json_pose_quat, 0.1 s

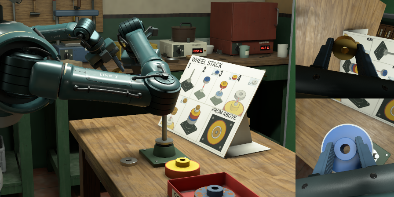R 482 58 236, 44 41 -80, 68 -73 0, 39. L 478 345 217, 59 17 -79, 80 -8 59, 40. Base. Camera -119 -1277 513, 40 89 -22, 91 -41 0
{"right": {"position": [0.482, 0.058, 0.236], "rotation": [0.117, -0.882, -0.347, -0.298], "gripper": 0.039}, "left": {"position": [0.478, 0.345, 0.217], "rotation": [0.157, 0.676, 0.660, 0.286], "gripper": 0.040}, "base": [0.000, 0.000, 0.000]}

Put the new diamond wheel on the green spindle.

{"right": {"position": [0.499, 0.011, 0.233], "rotation": [0.108, -0.891, -0.321, -0.301], "gripper": 0.029}, "left": {"position": [0.478, 0.345, 0.218], "rotation": [0.157, 0.676, 0.660, 0.287], "gripper": 0.000}}
